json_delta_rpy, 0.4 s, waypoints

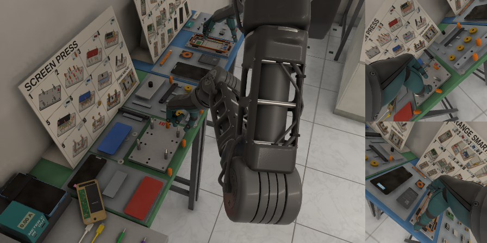R 158 -339 91, 0 0 -100, 100 0 0, 96, tips 15 -12 123, 21 106 124, 4 106 125, -13 107 122. L 211 143 84, 5 14 -99, -94 33 0, 11, tips 15 -28 124, 15 -65 126, 6 -43 74, -10 -40 66. Base. Camera 83 781 801, 13 -67 -73, -98 -21 2

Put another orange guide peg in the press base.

{"right": {"position": {"x": 0.1, "y": -0.4, "z": 0.0}, "rotation": {"roll": -0.1, "pitch": 0.0, "yaw": 0.0}, "thumb": {"thumb_x": -0.1, "thumb_y": 0.1, "thumb_z": 0.0}, "index": {"index_x": 0.0, "index_y": -0.1, "index_z": 0.0}, "ring": {"ring_x": 0.0, "ring_y": -0.1, "ring_z": 0.0}}, "left": {"position": {"x": -12.6, "y": 11.4, "z": -21.2}, "rotation": {"roll": -8.0, "pitch": 2.8, "yaw": -1.7}, "thumb": {"thumb_x": 0.1, "thumb_y": 0.1, "thumb_z": 0.0}, "index": {"index_x": -0.1, "index_y": 0.0, "index_z": 0.0}, "middle": {"middle_x": 0.4, "middle_y": -0.2, "middle_z": 0.1}, "ring": {"ring_x": 0.0, "ring_y": 0.0, "ring_z": -0.8}}, "base": {"forward": 0.0, "left": -0.2, "turn_left": 0.0}}
